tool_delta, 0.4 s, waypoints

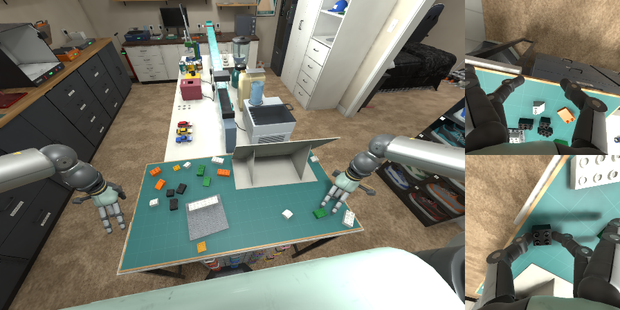R 476 665 337, 0 100 -1, -64 0 -77, 29, tips 0 -25 145, 23 101 130, 0 22 147, -23 101 131. L -466 633 264, 0 100 0, -31 0 95, 60, tips 0 40 145, 23 -102 129, 0 -38 146, -23 -102 129. Base. Camera 697, 0 76 65, 100 0 0

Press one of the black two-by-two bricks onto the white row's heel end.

R480521474500500495481t500529486i500495504m500458475r500495504 L500500500500500500501t500501500i500500500m500500500r500500500 B500500500
